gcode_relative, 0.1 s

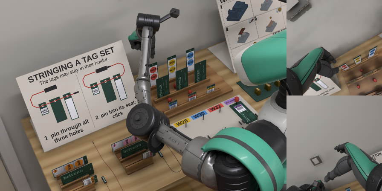R 458 -237 1323, 80 49 -34, 59 -75 31, 96, tips 15 -12 123, 21 106 124, 4 106 125, -13 107 122, -28 104 102. L 622 -80 1040, -9 -11 -99, -95 32 5, 7, tips 15 -31 125, 16 -63 125, 6 -44 75, -10 -40 66, -21 -39 60. Camera -266 766 1995, 54 -49 -69, -71 -70 -7

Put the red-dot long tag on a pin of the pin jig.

T2 G91 G1 X0.0 Y0.0 Z0.0 A0.0 B0.0 C0.0 S7.2
